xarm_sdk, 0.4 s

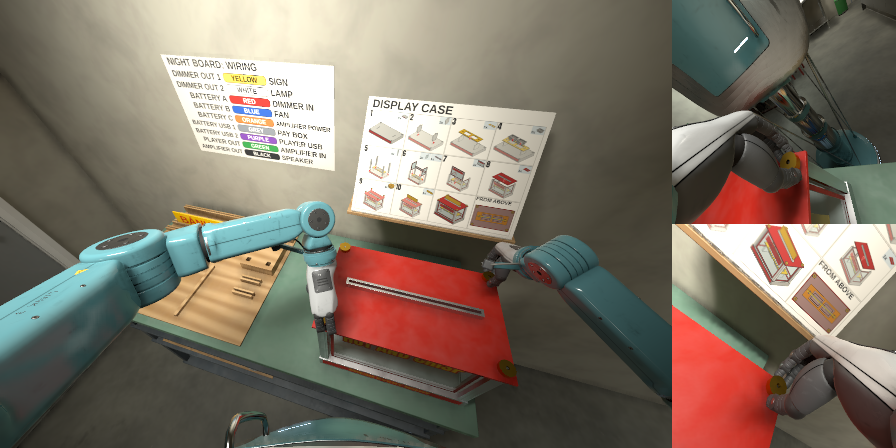R 432 -385 292, 0 0 -100, 93 -38 -1, 21, tips 14 25 124, 22 63 125, 4 60 125. L 327 30 293, 0 0 -100, 97 25 0, 22, tips 16 -28 125, 22 -65 125, 4 -64 125. Base. Head 0 45. Camera 97 0 804, 71 0 -70, 0 -100 0
right.set_servo_cartesian([432.1, -385.1, 291.9, -179.7, -0.2, 67.8])
right.set_gripper_position(188)
right.move_thumb(14.4, 25.4, 124.2)
right.move_index(22.0, 63.4, 125.5)
right.move_middle(4.0, 59.9, 125.0)
left.set_servo_cartesian([326.5, 30.4, 293.3, -179.8, 0.2, 104.3])
left.set_gripper_position(194)
left.move_thumb(15.9, -27.5, 124.6)
left.move_index(21.8, -65.2, 125.2)
left.move_middle(4.1, -63.8, 124.7)
base.move(0.0, 0.0, 0.0)
head.move(0.1, 44.7)

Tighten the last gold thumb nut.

right.set_servo_cartesian([431.3, -383.5, 292.0, -179.8, 0.1, 40.5])
right.set_gripper_position(57)
right.move_thumb(17.4, 34.8, 122.2)
right.move_index(21.0, 55.7, 123.4)
right.move_middle(4.0, 57.8, 124.5)
left.set_servo_cartesian([325.4, 30.5, 293.3, -180.1, -0.2, 77.3])
left.set_gripper_position(62)
left.move_thumb(14.9, -38.4, 121.6)
left.move_index(20.9, -58.3, 123.3)
left.move_middle(4.1, -60.6, 123.7)
base.move(0.0, 0.1, 0.0)
head.move(0.2, 44.6)
